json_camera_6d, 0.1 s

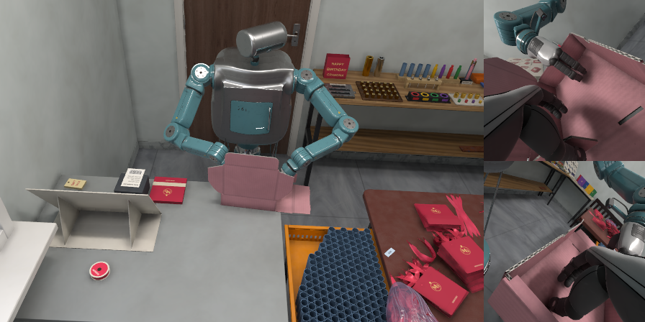R -4 108 1805, -5 76 64, 100 3 4, 29, tips 15 24 124, 21 67 125, 4 69 125. L 119 148 1735, -11 89 43, 99 6 11, 66, tips 15 -6 124, 21 -87 126, 4 -87 125. Base. Camera 2041, 5 -76 -64
{"right": {"position": [-0.004, 0.108, 1.805], "rotation": [-0.010, -0.645, 0.764, 0.999, 0.028, 0.037], "gripper": 0.029, "thumb": [0.015, 0.024, 0.124], "index": [0.021, 0.067, 0.125], "middle": [0.004, 0.069, 0.125]}, "left": {"position": [0.119, 0.148, 1.735], "rotation": [-0.076, -0.443, 0.893, 0.991, 0.062, 0.115], "gripper": 0.066, "thumb": [0.015, -0.006, 0.124], "index": [0.021, -0.087, 0.126], "middle": [0.004, -0.087, 0.125]}, "base": [0.000, 0.000, 0.000]}

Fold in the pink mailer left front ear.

{"right": {"position": [-0.007, 0.116, 1.813], "rotation": [-0.008, -0.648, 0.762, 0.999, 0.032, 0.038], "gripper": 0.012, "thumb": [0.016, 0.032, 0.123], "index": [0.021, 0.064, 0.124], "middle": [0.004, 0.067, 0.125]}, "left": {"position": [0.083, 0.148, 1.735], "rotation": [0.003, -0.446, 0.895, 0.995, 0.095, 0.044], "gripper": 0.066, "thumb": [0.015, -0.007, 0.124], "index": [0.021, -0.087, 0.126], "middle": [0.004, -0.087, 0.125]}, "base": [0.000, 0.000, 0.000]}
